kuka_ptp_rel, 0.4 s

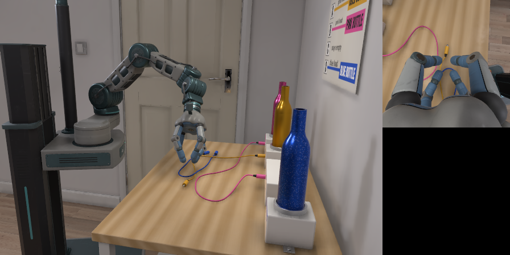R joints -77 109 42 80 45 34 172, 413 -271 72, -13 -60 -79, -57 70 -44, 33, tips 0 -26 157, 27 0 157, 0 26 157, -26 0 158. Torso joints 483. Base. Camera 298 -1216 409, 12 96 -24, 99 -12 2

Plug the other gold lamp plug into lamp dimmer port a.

PTP_REL {A1 2.15, A2 0.49, A3 1.55, A4 -0.66, A5 -1.72, A6 -1.40, A7 -0.20}
